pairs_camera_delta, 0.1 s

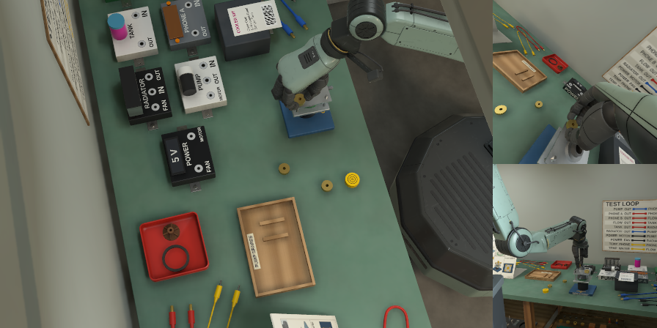R 115 -143 1600, 0 35 94, -94 31 -12, 15, tips 20 38 148, 31 72 150, 8 72 149, -13 52 68. Base. Camera 1591, 1 -35 -94

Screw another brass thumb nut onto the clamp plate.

position x=+0 y=+1 z=+2 grip=-15 thumb thumb_x=+2 thumb_y=+12 thumb_z=-3 index index_x=-1 index_y=-6 index_z=-2 middle middle_x=+0 middle_y=-5 middle_z=-2 ring ring_x=+0 ring_y=+0 ring_z=+0 | base forward=+0 left=+0 turn_left=+0.0
